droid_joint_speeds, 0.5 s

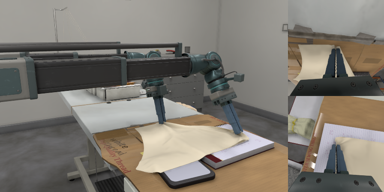R joints -3 200 204 -30 -83 -93, 889 -252 42, 14 -49 -86, -99 -14 -8, 2. L joints -9 141 156 15 -84 -71, 752 -5 17, 5 -27 -96, 98 19 0, 3. Torso joints 515. Camera 293 -759 335, 44 87 -24, 89 -45 0

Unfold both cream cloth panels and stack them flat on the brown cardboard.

[-0.02, 0.021, 0.021, -0.06, -0.15, -0.02, 0.67, -0.03, 0.004, 0.004, -0.08, -0.02, 0.04, 0.83, 0.000]
